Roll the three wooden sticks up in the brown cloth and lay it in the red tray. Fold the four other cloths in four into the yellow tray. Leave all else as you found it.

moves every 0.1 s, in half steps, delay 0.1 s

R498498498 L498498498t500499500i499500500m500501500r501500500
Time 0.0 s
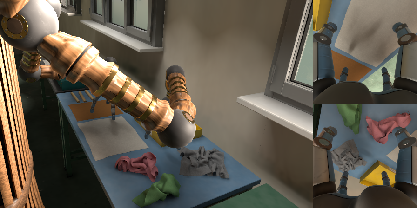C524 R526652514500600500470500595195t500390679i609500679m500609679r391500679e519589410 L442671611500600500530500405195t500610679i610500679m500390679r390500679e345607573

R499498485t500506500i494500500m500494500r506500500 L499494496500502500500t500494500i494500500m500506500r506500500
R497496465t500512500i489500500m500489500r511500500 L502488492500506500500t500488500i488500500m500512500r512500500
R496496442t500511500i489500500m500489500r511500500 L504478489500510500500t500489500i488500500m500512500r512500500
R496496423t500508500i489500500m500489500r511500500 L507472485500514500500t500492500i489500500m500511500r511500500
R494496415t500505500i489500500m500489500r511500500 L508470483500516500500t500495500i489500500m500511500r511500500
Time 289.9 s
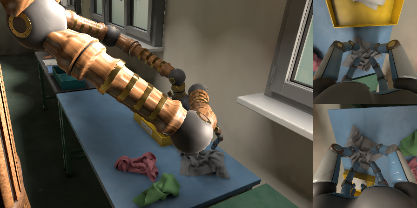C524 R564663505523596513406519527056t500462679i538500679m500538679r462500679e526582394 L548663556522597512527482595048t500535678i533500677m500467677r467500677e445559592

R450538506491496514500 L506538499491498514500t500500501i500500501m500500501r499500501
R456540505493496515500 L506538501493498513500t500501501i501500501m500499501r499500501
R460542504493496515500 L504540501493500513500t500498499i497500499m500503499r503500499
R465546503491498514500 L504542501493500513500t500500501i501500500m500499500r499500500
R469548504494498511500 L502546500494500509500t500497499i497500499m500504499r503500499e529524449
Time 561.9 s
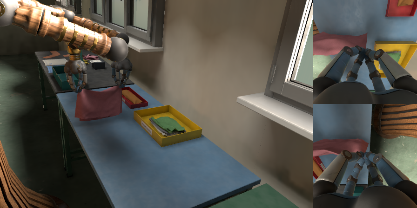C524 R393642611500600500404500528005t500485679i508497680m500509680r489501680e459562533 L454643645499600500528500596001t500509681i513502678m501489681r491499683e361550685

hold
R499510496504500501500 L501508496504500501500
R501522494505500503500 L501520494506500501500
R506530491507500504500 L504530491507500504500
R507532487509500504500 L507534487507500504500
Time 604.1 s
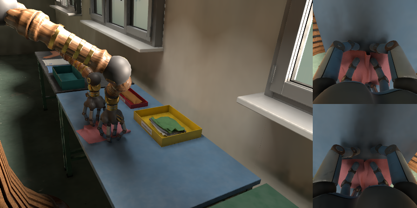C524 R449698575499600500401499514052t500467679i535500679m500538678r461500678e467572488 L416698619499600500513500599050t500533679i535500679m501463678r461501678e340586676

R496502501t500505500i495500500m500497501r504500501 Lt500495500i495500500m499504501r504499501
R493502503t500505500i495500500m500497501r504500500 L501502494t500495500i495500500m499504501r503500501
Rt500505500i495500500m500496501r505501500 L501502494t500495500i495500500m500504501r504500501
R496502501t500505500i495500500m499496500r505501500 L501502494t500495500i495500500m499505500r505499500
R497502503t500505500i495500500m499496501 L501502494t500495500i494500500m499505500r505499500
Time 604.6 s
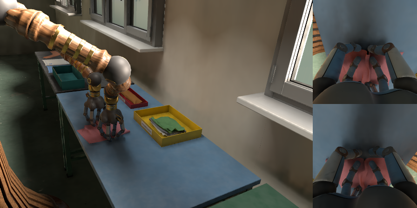C524 R448698576499600500401499514038t500475679i528500679m501532678r467499679e467573489 L417698618499600500513500599036t500525679i528500679m501469679r467501679e341586675

R495502503t500505500i495500500m499496500r505501500 L501504494t500495500i494500500m499505500r505499500
R496502501t500505500i495500500m499496501 L501502494t500495500i494500500m499505500r505499500
R496502501t500505500i494500500m499496501r504501501 L499502494t500495500i494500500m499504501r504499501
R495502503t500505500i494500500m499496501r504501501 L501504494t500494499i494500499m499504500r505499500
R495502503t500505500i494500500m499495500r505501500 L501504496t500494499i494500499m499504500r505499500
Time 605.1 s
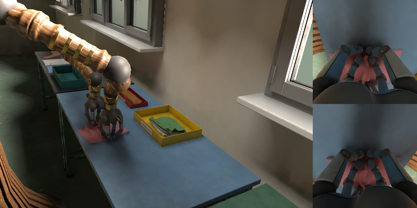C524 R448698577499600500401499514023t500483679i520500679m501525679r473499679e466573490 L418698617499600500513500599020t500517679i520500679m501477679r475501679e342587675

Rt500506500i494500500m499495500r506501500 L501504496t500495500i494500500m499504500r505499500
R495502503t500506500i494500500m499495500r506501500 L501504494t500496500i495500500m499504500r504499500
Rt500506499i494500499m499495500r505501499 Lt500495500i494500499m499504500r505499500
Rt500506499i493500499m499495500r506501499 Lt500494499i493500499m499504500r505499500
Rt500506499i493500499m499495500r505500500 Lt500497499i493500499m499504500r500499500
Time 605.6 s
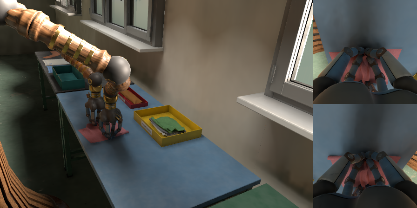C524 R447698578500600500401500514008t500491679i513500680m501518679r481500679e466573491 L419698616499600500513500599010t500512680i515500680m501482679r480500679e343587674

Rt500507500i493499499m499495500r505500500 Lt500499498i497501498m499505500
R498504500t500507500i491499500m499494500r505500500 L498504498t500498498m499506499
R498506500i490499499m499494499r507500499 Lt500495498i494500497m499502499r502500499
Rm500493499r507500499 Lt500492497i489500495m499506496r507500497
R497508497m500492499r509500499 Lt500489495i484500493m499510494r512499495
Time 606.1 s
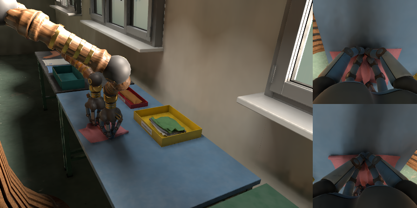C524 R447697578500600500401500514003t500492683i510502683m500514681r485500681e466573491 L419698615499600500513500599007t500512680i514500680m501485679r480501679e343587674

R497506497m500490500r510500499 L498504500t500489494i483501491m500511493r512499494
Rm500488498r512501498
Rt500509496i490499496m499489496r511501495 Lm500511494
Rt500513494i484500493m499487491r514502491 Lr510500495
Rt500517492i478500490m499482488r519502488
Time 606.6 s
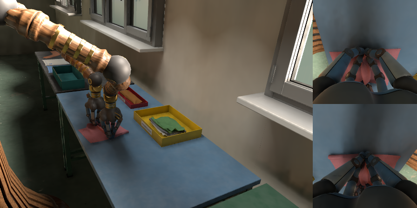C524 R447697579500600500401500514001t500490684i512500684m501511684r487497684e466573491 L419698616499600500513500599005t500511680i513499680m500485678r483500678e343587674

Ri478500489m499482488r520503488
Rt500516492
Rr519502489
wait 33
R498498498 L498494500
R498490498 L498484500
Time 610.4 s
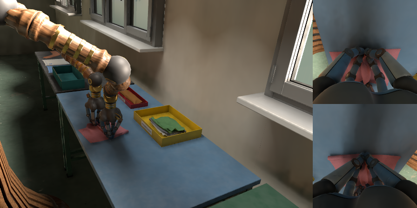C524 R447697578500600500401500514000t500492683i510501684m501512682r487498682e466573491 L419698616499600500513500599005t500511680i513499680m500485678r483500678e343587674

R498476498 L498474498500502498500
R498466498500498498500 L497466497
R498464498 L497462497
R496466499 L498462500498502500500
R498464500498502500500 L500462502
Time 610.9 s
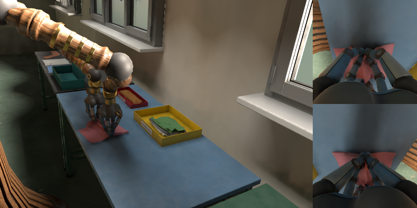C524 R447690578501600500401500513000t500492683i510501684m501512682r487498682e468570489 L418690616500600500514500599005t500511680i513499680m500486678r483500678e342584677

R498464498498504500500 L500462500500502500500
R497464497 L500464498
R497462497500502500500 L500464500500502500500
R497462497e511476498 L500462500500504500500
R498464498500502502500 L500462498
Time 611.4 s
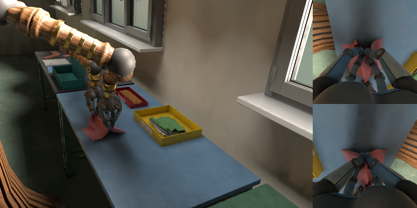C524 R446680578501600500401501515000t500492683i510501684m501512682r487498682e471565488 L419679616501600500516500599005t500511680i513499680m500486678r483500678e342579680

R498462498500502502500 L500462498500502502500
R501462496500504500500 L502464500
R499462496500504500500 L502462500500504500500
R499462496 L504460499
R501462496500502500500 L504462501500504500500
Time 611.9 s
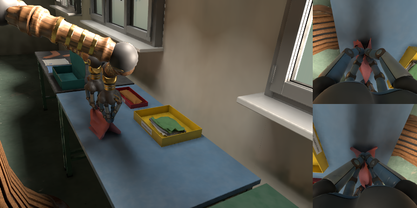C524 R446669577500600500402500518000t500492683i510501684m501512682r487498682e473559485 L420669617501600500519500598005t500511680i513499680m500486678r483500678e343574683

R502462498500504500500 L504464499
R503466497500504500500 L508466502502504500500
R503468495500504500500 L510468502
R505470497500504500500e506480499 L512470501500504498500
R507472497500504498500 L512472501500504498500
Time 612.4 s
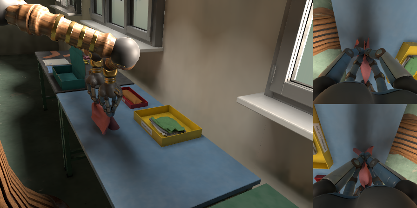C524 R448660577500600500402500521000t500492683i510501684m501512682r487498682e475554483 L422659617501600500522499598005t500511680i513499680m500486678r483500678e345569685

R513474499501504496500 L516474501503504497500
R517476497503504497500 L524474503503504497500
R521478498503504497500 L528476502503504497500
R525478499503504497500 L530480502503504497500e525480497
R525480499501504496500 L530482502501504496500
